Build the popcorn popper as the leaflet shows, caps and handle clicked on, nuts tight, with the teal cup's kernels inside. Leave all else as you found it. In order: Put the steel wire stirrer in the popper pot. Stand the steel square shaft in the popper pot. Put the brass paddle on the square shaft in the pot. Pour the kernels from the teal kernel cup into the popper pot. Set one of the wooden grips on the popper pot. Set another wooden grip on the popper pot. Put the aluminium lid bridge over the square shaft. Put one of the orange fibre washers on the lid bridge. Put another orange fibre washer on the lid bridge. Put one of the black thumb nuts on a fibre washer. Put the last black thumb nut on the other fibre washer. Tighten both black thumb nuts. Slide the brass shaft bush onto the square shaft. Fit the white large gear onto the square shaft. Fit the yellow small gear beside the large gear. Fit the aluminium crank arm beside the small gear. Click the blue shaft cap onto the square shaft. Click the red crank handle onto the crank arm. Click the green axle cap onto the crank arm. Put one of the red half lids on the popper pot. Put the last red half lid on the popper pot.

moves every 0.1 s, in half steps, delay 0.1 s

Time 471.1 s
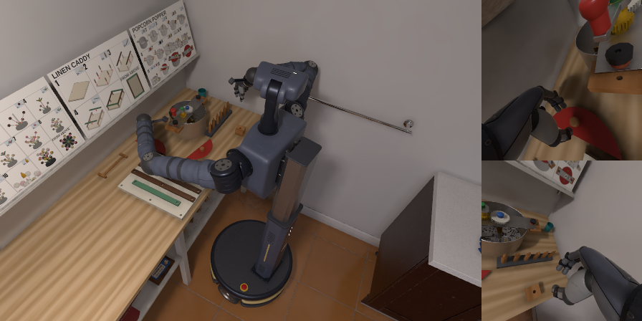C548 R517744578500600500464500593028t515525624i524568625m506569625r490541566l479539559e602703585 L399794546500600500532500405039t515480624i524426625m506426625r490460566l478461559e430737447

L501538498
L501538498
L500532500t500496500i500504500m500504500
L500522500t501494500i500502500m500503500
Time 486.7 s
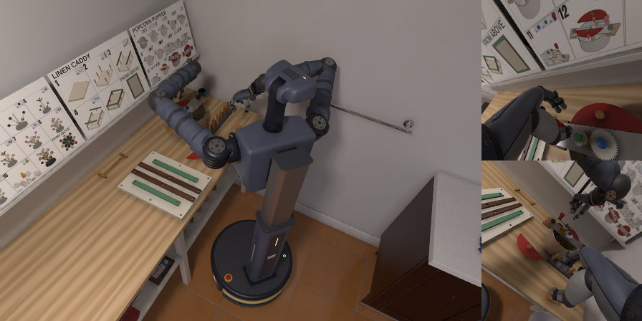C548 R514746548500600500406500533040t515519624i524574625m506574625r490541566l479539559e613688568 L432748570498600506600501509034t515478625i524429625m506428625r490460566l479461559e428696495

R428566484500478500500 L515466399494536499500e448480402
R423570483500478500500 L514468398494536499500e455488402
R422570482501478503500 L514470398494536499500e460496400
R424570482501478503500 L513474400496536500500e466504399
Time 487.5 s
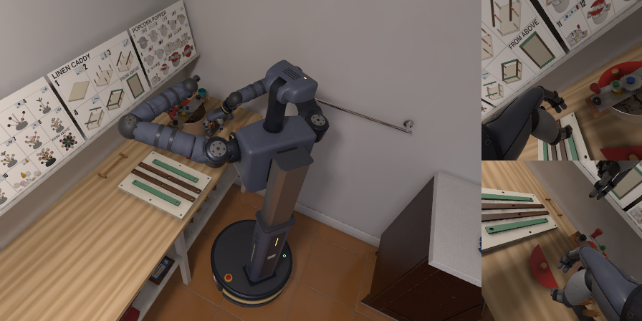C548 R482776541501600499400501499040t515519624i524574625m506574625r490541566l479539559e577706571 L438740528500600502591501459034t515478625i524429625m506428625r490460566l479461559e413697453

R440560487501482503500 L508516441496522500500e494526433
R450554490502484501500 L507516455497516501500
R465546495500490500500 L505516473498510499500
R480540497499494502500 L504514486498506499500
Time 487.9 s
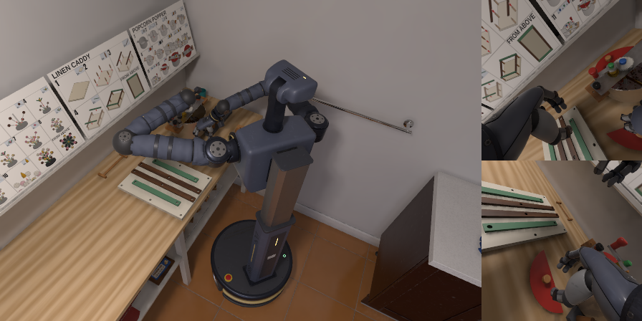C548 R470787538501600500401501488040t515519624i524574625m506574625r490541566l479539559e566715568 L439743518500600500585501448034t515478625i524429625m506428625r490460566l479461559e412702441

R491532499 L501508494
R497522501
R500510500
hold
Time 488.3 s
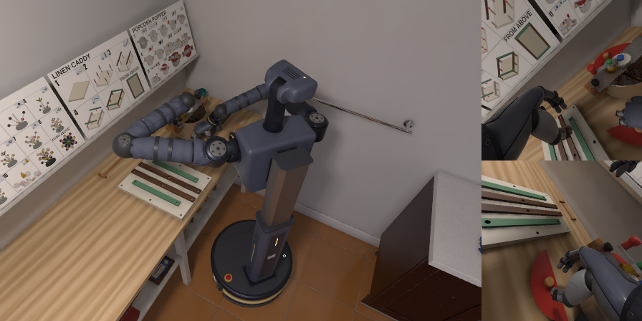C548 R469792538500600499401500487040t515519624i524574625m506574625r490541566l479539559e564718567 L440744517500600500585500447034t515478625i524429625m506428625r490460566l479461559e412703440

L500500500
hold
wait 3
R501500503
hold
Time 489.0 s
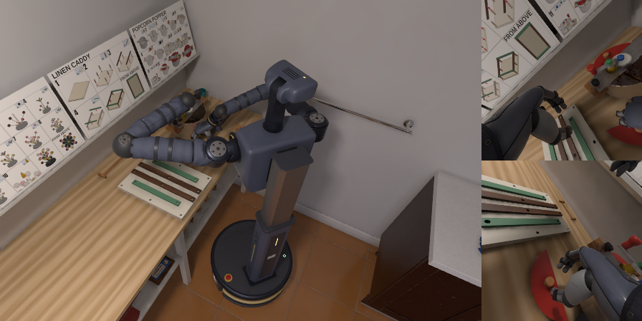C548 R469792538500600500401500487040t515519624i524574625m506574625r490541566l479539559e565718567 L439744517500600500585500447034t515478625i524429625m506428625r490460566l479461559e412703440

R502500501
hold
hold
R499510497
R499522497
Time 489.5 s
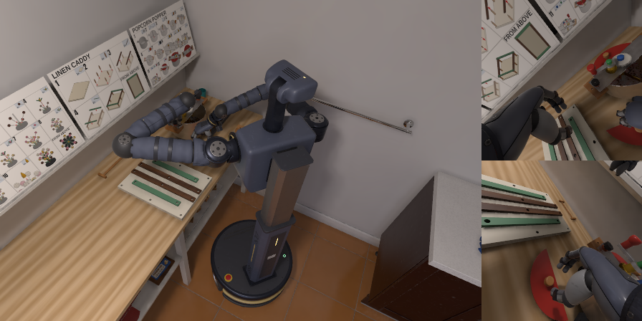C548 R469792538500600500401500487040t515519624i524574625m506574625r490541566l479539559e565718567 L439744517500600500585500447034t515478625i524429625m506428625r490460566l479461559e412703440

R499534497502498501500
R498538499e491518495
R499536497
R500530500t500504500i500496500m500496500
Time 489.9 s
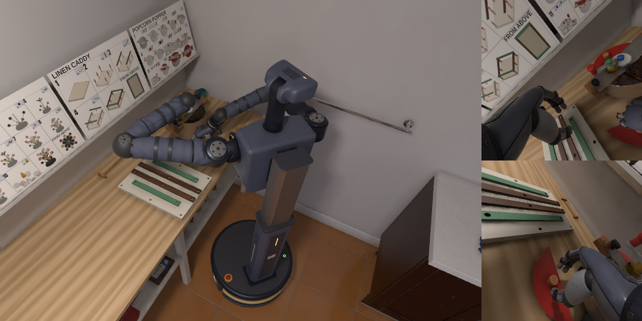C548 R469799538500600500401500486040t515519624i524574625m506574625r490541566l479539559e564722567 L439744517500600500585500447034t515478625i524429625m506428625r490460566l479461559e412703440

R500522500t500506500i499497500m500498500
R501516498t500503500m500498500
Rt500506499i499497499m500497499
Rt501514497i500492499m500493498r500500497l500501498
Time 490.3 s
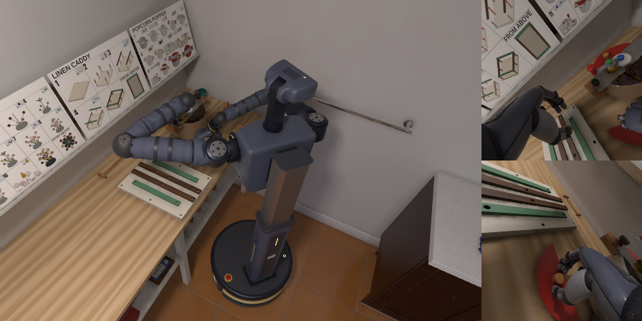C548 R469804537500600500401500486032t515524624i523571625m506571625r490541566l479539559e563726566 L439744517500600500585500447034t515478625i524429625m506428625r490460566l479461559e412703440

Rt500502500i500499500m500499500r500499500l500501500
Rt500505499i500498500m500498500r500500499l500500499
Rt501511497i499495499m500495499r500500497l500500498
Rt502521493i499489497m500489497r500500497
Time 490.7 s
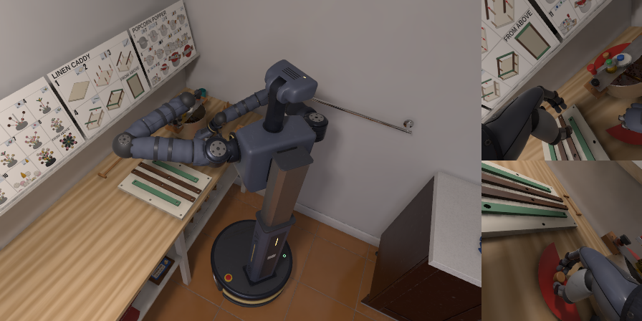C548 R469804537500600500401500486020t515532623i523567625m506567624r490540564l479539558e563726566 L439744517500600500585500447034t515478625i524429625m506428625r490460566l479461559e412703440

Rr500500497l501501498
Rt502518493i499489497m500490496r500500497l501501498
R500500500m500489496l501501498
Rt501519493i499489497r500501497l500500498
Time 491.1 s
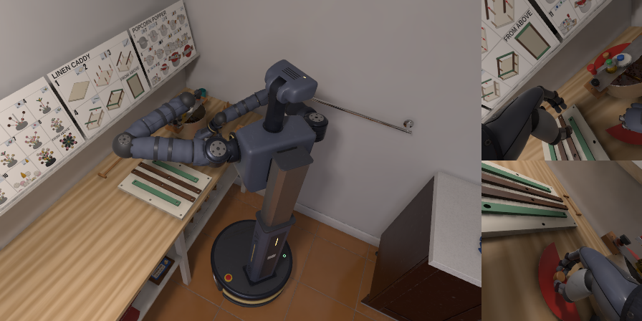C548 R469804538499600500401500486015t516534623i523565624m506565624r490540561l479540555e563726566 L439744517500600500585500447034t515478625i524429625m506428625r490460566l479461559e412703440

Rl500500498
hold
R502492501r500501498l500501498
R502476501
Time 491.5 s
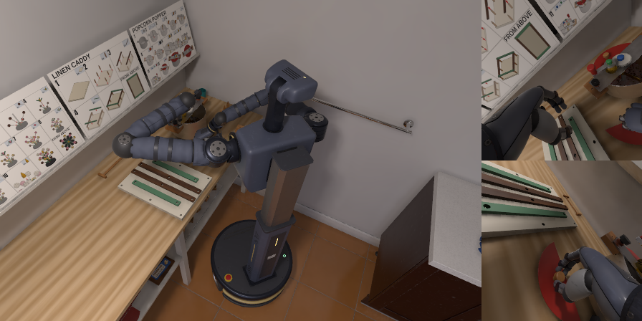C548 R469804538499600500401500486015t516534623i524564624m506565624r490541558l479540553e563726566 L439744517500600500585500447034t515478625i524429625m506428625r490460566l479461559e412703440

R500454504
R499434506t502519493r499501499
R497414512500498500500e507444507
R496400518498496499500e510438506 Le502498501
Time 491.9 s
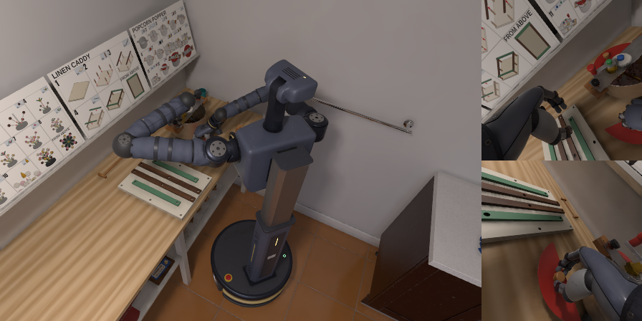C548 R469796538499600501401499486015t516534623i524564625m506565624r490542556l478541551e564720567 L439744517500600500585500447034t515478625i524429625m506428625r490460566l479461559e412703440

R495396527498496499500e516444505
R493400534500494500500
R491414549500492500500
R487436563500490500500
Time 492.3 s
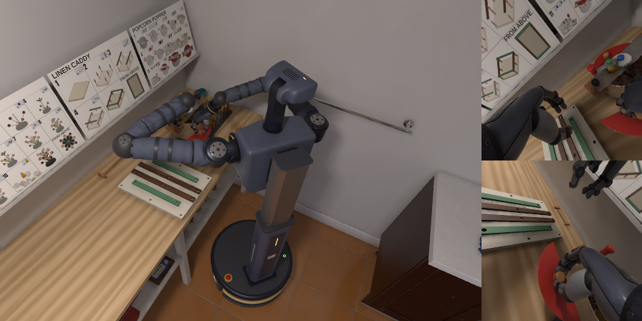C548 R467772545499600500402500482015t516534623i524564625m506565624r490542556l478541551e568708568 L439744517500600500585500447034t515478625i524429625m506428625r490460566l479461559e412703440

R484460579500486500500
R481476592500484500500
R480490593500484500500e471524489
R481504587500486500500
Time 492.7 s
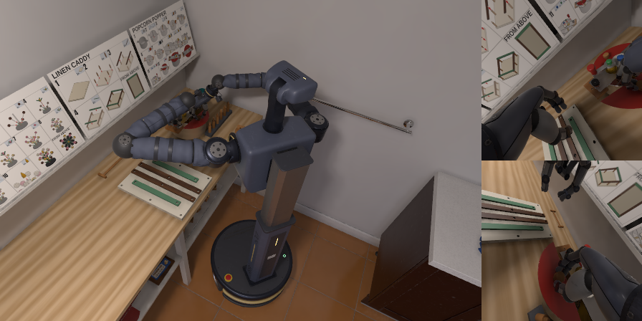C548 R464764563500600500404500472015t516534623i524564625m506565624r490542556l478541551e565713567 L439744517500600500585500447034t515478625i524429625m506428625r490460566l479461559e412703440

R485512573502488501500
R490518558502490501500
R494518541502492501500
R495518523
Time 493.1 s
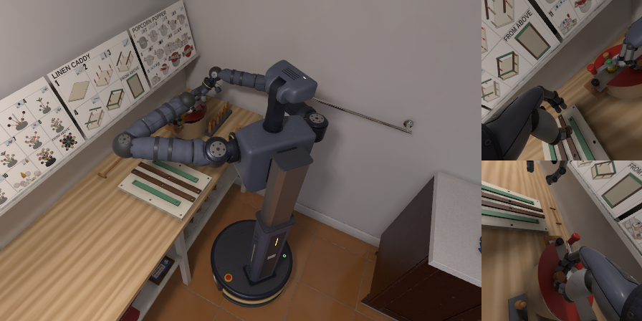C548 R461767577499600500407499464015t516534623i524564625m506565624r490542556l478541551e557718564 L439744517500600500585500447034t515478625i524429625m506428625r490460566l479461559e412703440

R498512511
hold
hold
hold
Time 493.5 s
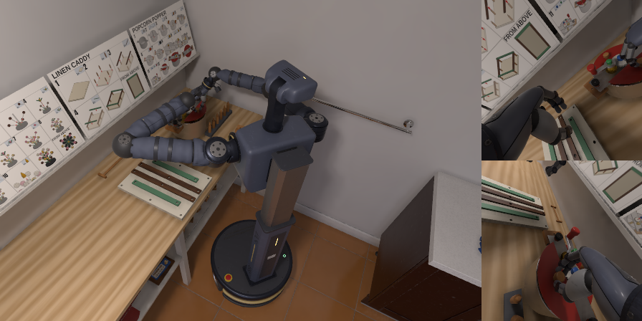C548 R461769579499600500407499463015t516534623i524564625m506565624r490542556l478541551e556719563 L439744517500600500585500447034t515478625i524429625m506428625r490460566l479461559e412703440

hold
R496510502
R492522505503500499500
R494524501
R497516501
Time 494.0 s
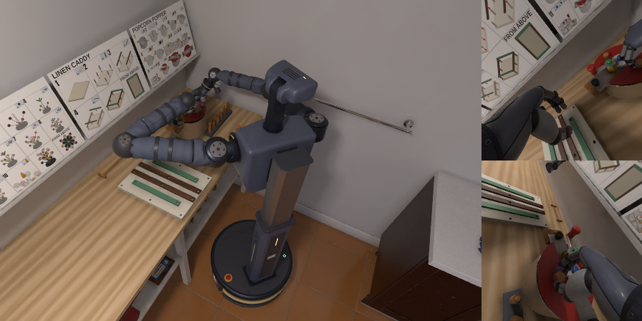C548 R460772580500600501407500463015t516534623i524564625m506565624r490542556l478541551e554721562 L439744517500600500585500447034t515478625i524429625m506428625r490460566l479461559e412703440

R503508499
R507502497
R508500498
R506500499
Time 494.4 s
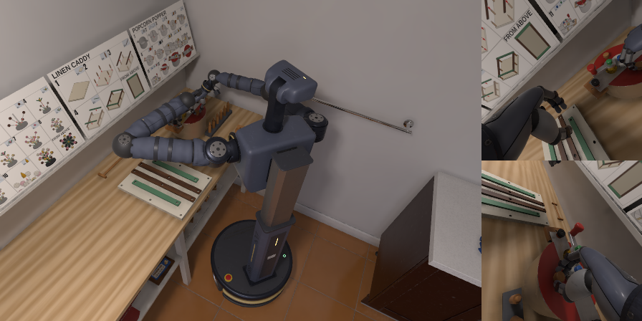C548 R460774580500600501407500463015t516534623i524564625m506565624r490542556l478541551e555722562 L439744517500600500585500447034t515478625i524429625m506428625r490460566l479461559e412703440

R503502499
R501504498
R500504500
R500504500
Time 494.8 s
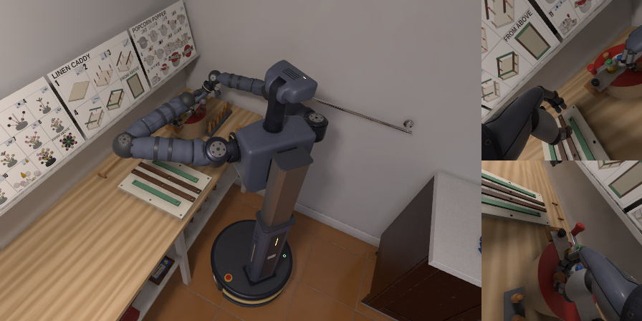C548 R461774580500600502407500463015t516534623i524564625m506565624r490542556l478541551e556722563 L439744517500600500585500447034t515478625i524429625m506428625r490460566l479461559e412703440

hold
hold
Rt503520493r500501500
hold
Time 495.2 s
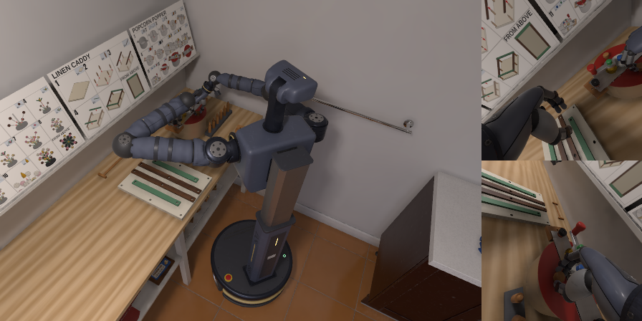C548 R461775580500600501407500463015t516534623i524564625m506565624r490543556l478541551e555723563 L439744517500600500585500447034t515478625i524429625m506428625r490460566l479461559e412703440

hold
R502498501
R502496501500498500500
hold
R502500501
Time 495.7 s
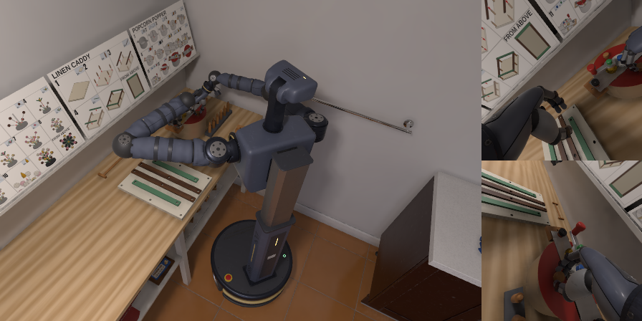C548 R461774580500600501407500462015t516534623i524564625m506565624r490543556l478541551e555723562 L439744517500600500585500447034t515478625i524429625m506428625r490460566l479461559e412703440

hold
hold
R500500500
hold
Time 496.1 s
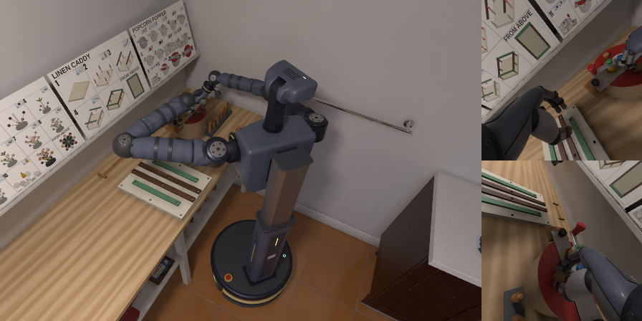C548 R461775580500600501407500462015t517534623i524564625m506565624r490543556l478541551e555723562 L439744517500600500585500447034t515478625i524429625m506428625r490460566l479461559e412703440

hold
hold
R502498501500498500500
R502496501
R502498501500498500500
